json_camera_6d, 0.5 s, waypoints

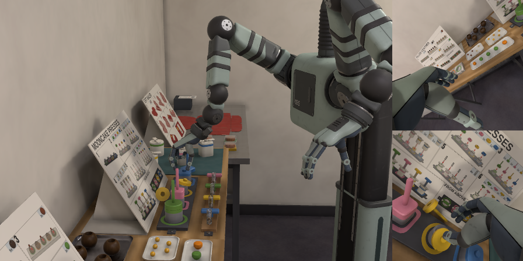R -48 120 1575, -3 100 4, -98 -4 17, 27, tips 12 19 105, 20 59 105, 5 60 105, -8 34 55. L 277 83 1012, 2 96 27, 97 -8 23, 81, tips 13 10 103, 18 -89 104, 3 -89 105, -11 -90 102. Base. Camera 625, -2 -96 -26
{"right": {"position": [-0.048, 0.120, 1.575], "rotation": [-0.170, 0.030, -0.985, -0.985, -0.036, 0.169], "gripper": 0.027, "thumb": [0.012, 0.019, 0.105], "index": [0.020, 0.059, 0.105], "middle": [0.005, 0.060, 0.105], "ring": [-0.008, 0.034, 0.055]}, "left": {"position": [0.277, 0.083, 1.012], "rotation": [-0.247, -0.255, 0.935, 0.969, -0.081, 0.234], "gripper": 0.081, "thumb": [0.013, 0.010, 0.103], "index": [0.018, -0.089, 0.104], "middle": [0.003, -0.089, 0.105], "ring": [-0.011, -0.090, 0.102]}, "base": [0.000, 0.000, 0.000]}

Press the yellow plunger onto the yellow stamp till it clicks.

{"right": {"position": [-0.049, 0.108, 1.573], "rotation": [0.376, 0.074, -0.924, -0.924, 0.111, -0.367], "gripper": 0.064, "thumb": [0.012, 0.001, 0.105], "index": [0.020, 0.077, 0.105], "middle": [0.005, 0.078, 0.105], "ring": [-0.008, 0.034, 0.056]}, "left": {"position": [0.276, 0.083, 1.012], "rotation": [-0.247, -0.254, 0.935, 0.969, -0.082, 0.234], "gripper": 0.081, "thumb": [0.013, 0.010, 0.103], "index": [0.018, -0.089, 0.104], "middle": [0.003, -0.089, 0.105], "ring": [-0.011, -0.090, 0.102]}, "base": [0.000, 0.000, 0.000]}
